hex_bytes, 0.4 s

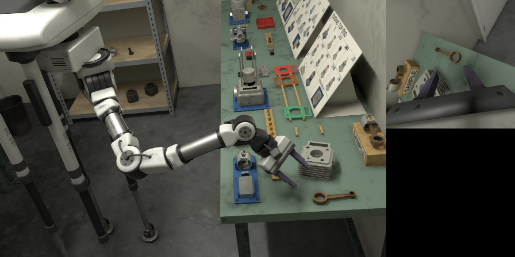R 199 832 880, 66 72 -21, -68 45 -59, 60. Base. Camera 912, -8 57 82, 99 15 0

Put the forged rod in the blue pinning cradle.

8DC80C9417BC8BC45A73B800800800
